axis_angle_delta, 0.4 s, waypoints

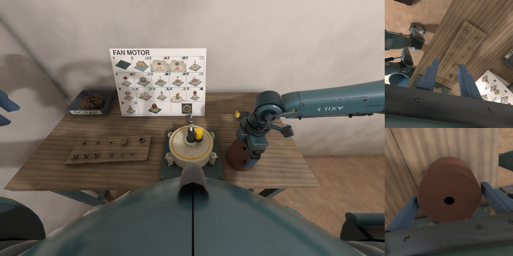R 365 -187 60, 0 0 -100, -100 0 0, 110. L 310 390 299, 0 0 -100, 94 34 0, 35. Base. Head 0 50. Camera 106 0 493, 64 0 -77, 0 -100 0

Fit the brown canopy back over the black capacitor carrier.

right position: 0.0 0.0 0.0; gripper: 9.1
left position: 0.0 0.0 0.0
base: 0.0 0.0 0.0
